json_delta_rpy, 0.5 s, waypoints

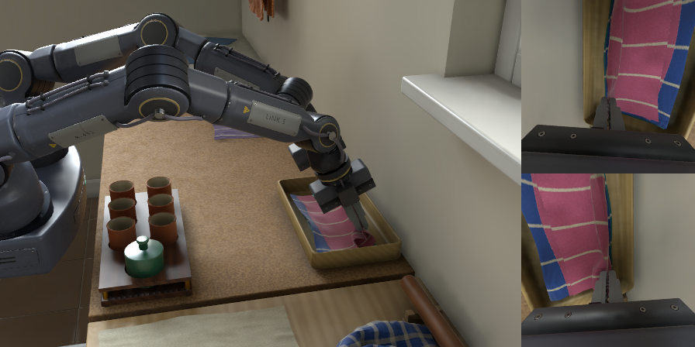R 724 -224 60, 43 0 -90, 90 0 43, 2. L 724 -44 60, 43 0 -90, -90 0 -43, 2. Base. Camera 358 -1169 676, 16 88 -45, 98 -18 -1

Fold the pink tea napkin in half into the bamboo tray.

{"right": {"position": {"x": 12.7, "y": 0.2, "z": -18.0}, "rotation": {"roll": 0.0, "pitch": -4.4, "yaw": 0.0}, "grip": 0.04}, "left": {"position": {"x": 12.6, "y": 0.5, "z": -17.3}, "rotation": {"roll": -0.2, "pitch": -4.4, "yaw": 0.0}, "grip": 0.04}}
